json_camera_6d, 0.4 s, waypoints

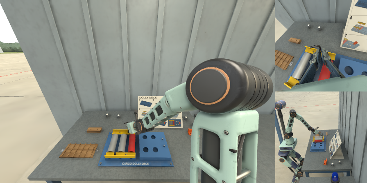R -64 262 693, -37 35 86, 86 -21 46, 6. Base. Camera 664, 0 -91 -41
{"arm": {"position": [-0.064, 0.262, 0.693], "rotation": [-0.339, -0.914, 0.221, 0.864, -0.210, 0.457], "gripper": 0.006}, "base": [0.000, 0.000, 0.000]}

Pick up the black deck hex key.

{"arm": {"position": [-0.066, 0.269, 0.703], "rotation": [-0.339, -0.918, 0.205, 0.864, -0.218, 0.453], "gripper": 0.000}, "base": [0.000, 0.000, 0.000]}
